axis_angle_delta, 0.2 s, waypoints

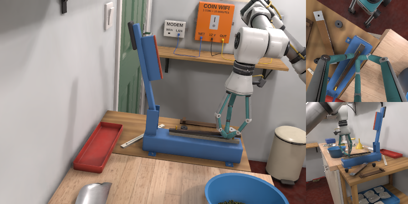R 433 154 82, 5 1 -100, -16 99 0, 7, tips 0 -15 199, 4 6 197, -5 6 197. Camera 439 1080 545, 23 -89 -39, -96 -28 8

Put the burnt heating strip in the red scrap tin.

position: 0.1 0.0 -0.7; rotation: -0.12 0.99 0.00 2.4; gripper: 0.0; thumb: 0.0 1.5 -0.5; index: -0.6 -1.2 -0.4; middle: 0.6 -1.1 -0.4
